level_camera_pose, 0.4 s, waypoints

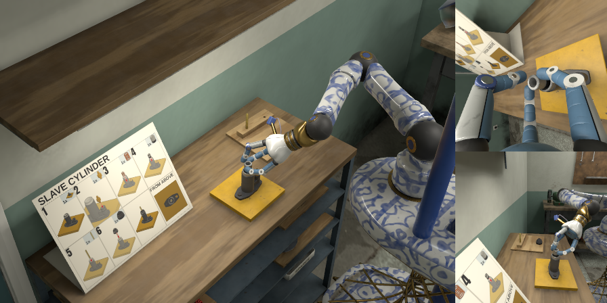R 61 1243 1327, -79 61 6, 60 79 -5, 21, tips 0 -17 144, 18 8 146, -17 7 146. Camera 1381, 0 67 74, 100 0 0
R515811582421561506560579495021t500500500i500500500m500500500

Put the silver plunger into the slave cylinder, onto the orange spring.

R515814582421561506561579495028t500492502i502504500m497505500
